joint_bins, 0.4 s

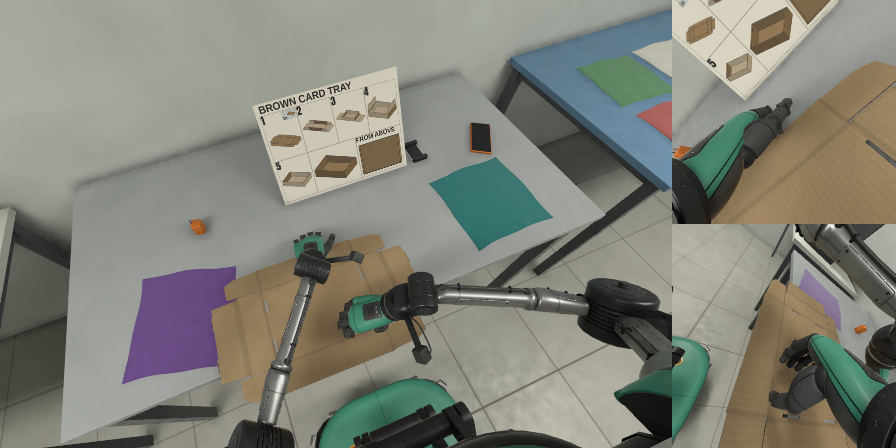R joints 39 37 -68 114 52 -57 -10, 341 19 837, 0 -1 -100, 26 97 -1, 47, tips 15 16 124, 21 78 125, 4 78 126, -12 78 122, -28 80 109. L joints 33 14 -41 79 11 -61 30, 568 60 799, 0 0 -100, -99 16 0, 0, tips 64 -96 80, 23 -80 105, 5 -84 111, -13 -78 106, -31 -68 91. Torso joints 313. Base. Camera 201 111 1601, 49 -15 -86, -34 -94 -4

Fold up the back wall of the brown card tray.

130 124 123 120 134 131 114 125 128 128 128 128 128 128 128 128 128 128 128 128 128 128 128 132 125 128 121 129 130 126 0 128 128 128 128 128 128 128 127 128 128 128 128 128 128 128 128 128 128 128
